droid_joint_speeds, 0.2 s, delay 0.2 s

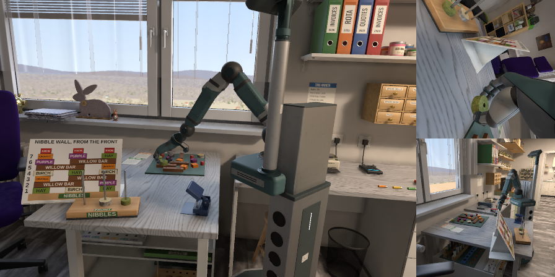R joints -32 33 117 -14 -39, 548 288 882, 39 -21 -90, 47 88 0, 34, tips 15 22 124, 24 70 125, 7 71 125. Torso joints 614. Base. Camera -657 959 1341, 76 -61 -23, -62 -78 4

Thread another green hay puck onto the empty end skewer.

[-0.33, -0.46, 0.45, 0.00, 0.00, 0.80, 0.000, 0.000, 0.000, 0.000, 0.000, 0.000, 0.000, 0.000, 0.000, 0.000, 0.000, 0.000, 0.00]
